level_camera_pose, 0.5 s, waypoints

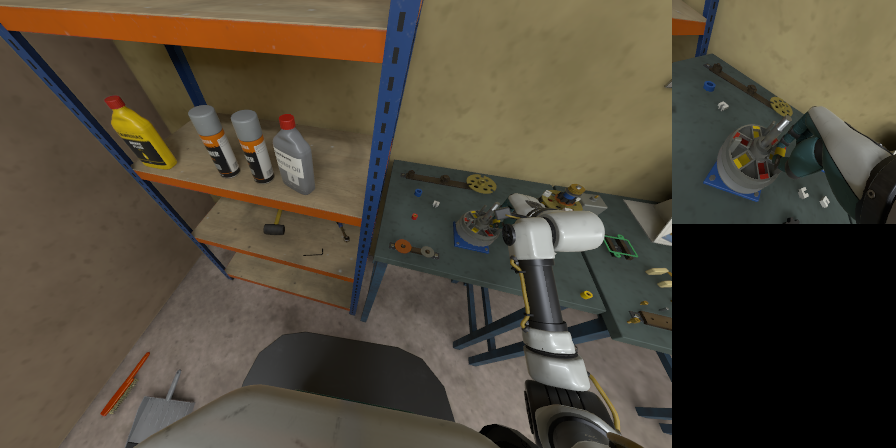R 453 497 397, 3 96 28, 32 -28 91, 4, tips 15 30 125, 16 54 126, 6 45 62, -10 43 56, -22 42 51. Base. Head 9 51. Camera 604, -1 79 61, 100 1 0
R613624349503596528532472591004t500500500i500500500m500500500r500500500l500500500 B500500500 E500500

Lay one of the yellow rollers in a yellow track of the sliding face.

R613626349504596529533472590000t502512497i502487495
